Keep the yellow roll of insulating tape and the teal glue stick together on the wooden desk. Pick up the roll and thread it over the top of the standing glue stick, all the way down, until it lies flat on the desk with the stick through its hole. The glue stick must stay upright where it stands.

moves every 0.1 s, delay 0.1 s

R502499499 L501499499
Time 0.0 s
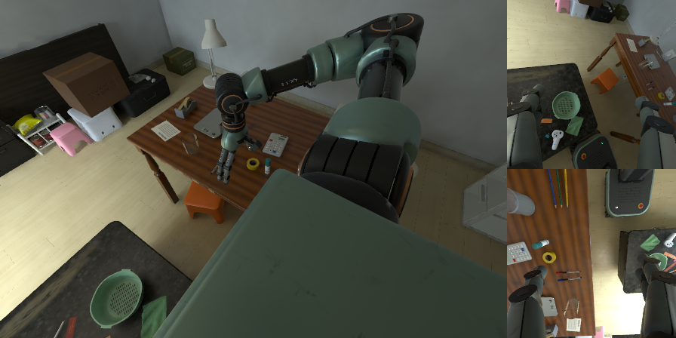C554 R486630351500600500446500416126t500425646i512574647m488574647e563549354 L340630256492571570577460549126t500575645i512426647m488426647e410615178

hold
R501499500500499500500
R500499502501498501500e501502500
R499499504501497502500e503513499
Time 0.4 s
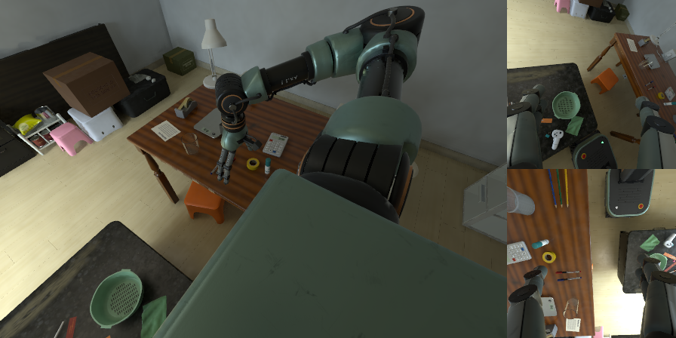C554 R486630352500600500447500415126t500425646i512574647m488574647e562547354 L340630256492571570577460549126t500575645i512426647m488426647e410615178

R499500505501495502500
R499501507501494502500
R497501509501493503500e502506499
R496501511502491503500e504509499
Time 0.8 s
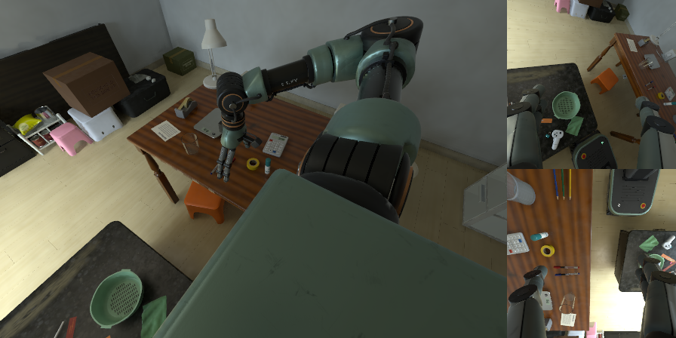C554 R485631355497600501453500412126t500425646i512574647m488574647e563550354 L340630256492571570577460549126t500575645i512426647m488426647e410615178

R496502512503490504500e501509500
R495502514503489504500e503508499
R495502516504487504500e503510499
R496503517505487504500e502513499
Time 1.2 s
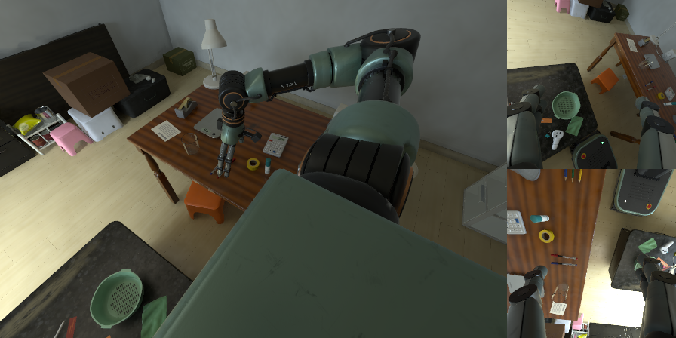C554 R482632361491599504468501405126t500425646i512574647m488574647e564554353 L340630256492571570577460549126t500575645i512426647m488426647e410615178

R496503518505486504500e502513499
R496504519505485504500e501514498
R496505521506484503500e503515497
R498505522507484503500e501516498
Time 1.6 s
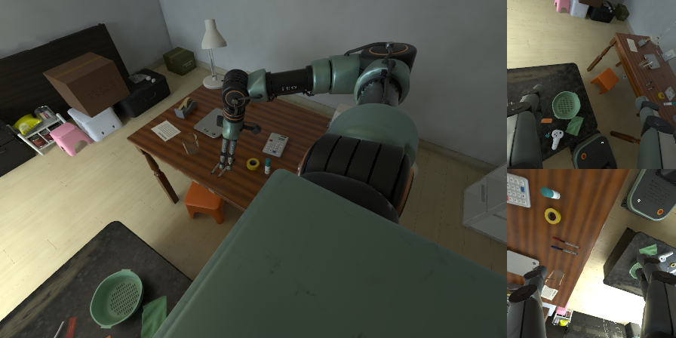C554 R479634370484598508490507401126t500425646i512574647m488574647e566560353 L340630256492571570577460549126t500575645i512426647m488426647e410615178

R498505522508483503500
R499506523509482502500
R501508523509481501500
R501509523510481501500
